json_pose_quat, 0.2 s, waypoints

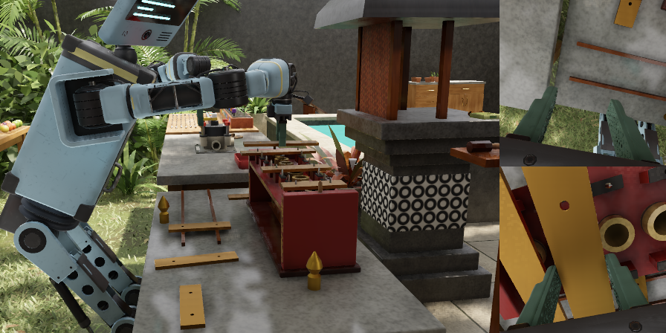R 585 -23 252, -1 1 -100, -5 -100 -1, 48. L 345 305 279, 0 0 -100, 0 -100 0, 54. Base. Camera 273 -1517 506, 14 97 -22, 99 -14 -1
{"right": {"position": [0.585, -0.023, 0.252], "rotation": [0.005, -1.000, 0.025, 0.006], "gripper": 0.048}, "left": {"position": [0.345, 0.305, 0.279], "rotation": [0.002, 1.000, 0.000, 0.000], "gripper": 0.054}, "base": [0.000, 0.000, 0.000]}

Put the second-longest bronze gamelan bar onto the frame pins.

{"right": {"position": [0.592, -0.008, 0.251], "rotation": [0.004, -1.000, 0.003, 0.006], "gripper": 0.038}, "left": {"position": [0.344, 0.305, 0.280], "rotation": [0.002, 1.000, 0.000, 0.002]}}
